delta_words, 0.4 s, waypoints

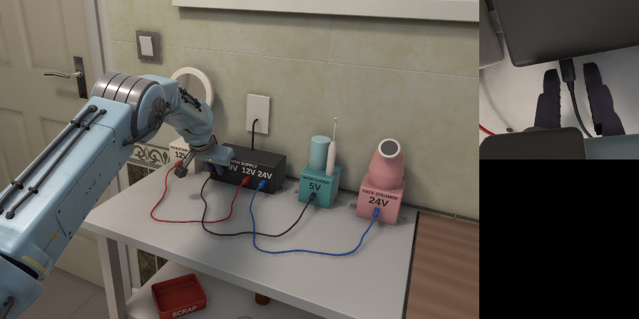R -70 470 967, 20 89 41, 90 1 -44, 22. Base. Camera 522, 1 42 91, 100 -2 0

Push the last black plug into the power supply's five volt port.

R left 25 up 61 near 49 tipaway 1 B500500500
